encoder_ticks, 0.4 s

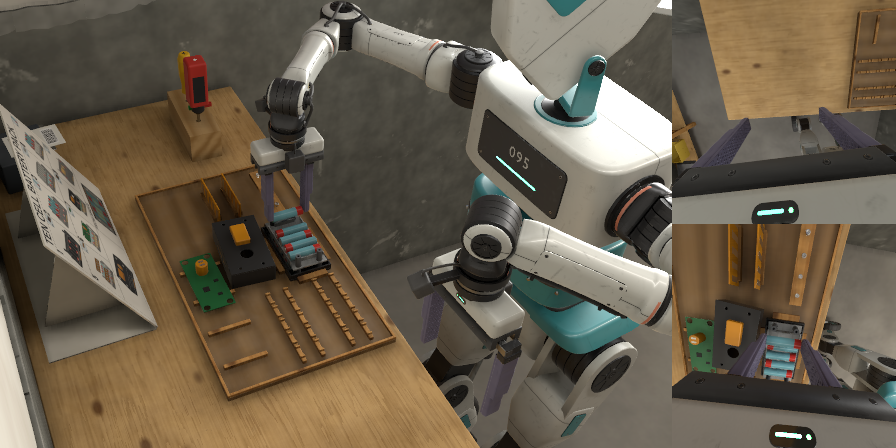R joints 88 70 -85 115 -90 93 140, 400 -327 85, 0 0 -100, -100 8 0, 64. L joints 123 48 -100 97 -67 102 -131, 441 251 261, 0 0 -100, 0 -100 0, 128. Torso joints 368. Base. Camera 975 753 1154, -40 -62 -67, -86 50 5
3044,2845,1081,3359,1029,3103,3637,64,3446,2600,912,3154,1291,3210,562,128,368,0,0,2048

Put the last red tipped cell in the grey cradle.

3055,2846,1058,3361,1026,3088,3638,59,3446,2600,912,3155,1291,3209,562,128,368,0,0,2048
